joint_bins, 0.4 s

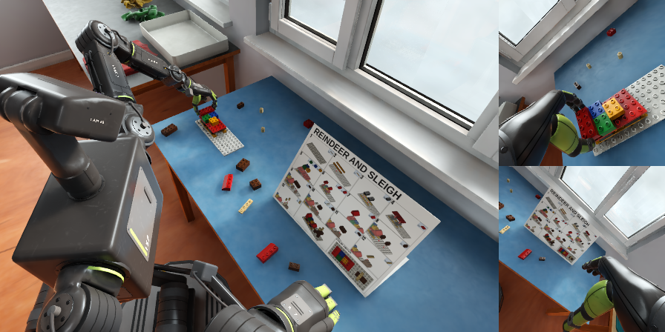R joints 108 72 -69 121 103 -83 19, 380 -243 337, 0 0 -100, 83 56 0, 96, tips 15 -12 123, 21 106 124, 4 106 125, -13 107 122, -28 104 102. L joints 39 125 -92 100 -17 8 130, 189 669 69, 1 -1 -100, -87 -49 -1, 58, tips 15 -12 124, 24 -84 126, 6 -84 125, -10 -43 56, -22 -42 51. Torso joints 327. Base. Camera 316 -372 875, 3 66 -75, 100 -8 -2

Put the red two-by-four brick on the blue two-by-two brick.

128 128 128 128 128 128 128 255 128 128 128 128 128 128 128 128 128 128 128 128 128 128 128 131 125 125 128 128 126 126 114 128 128 128 128 128 128 128 128 128 128 128 128 128 128 128 128 128 128 128
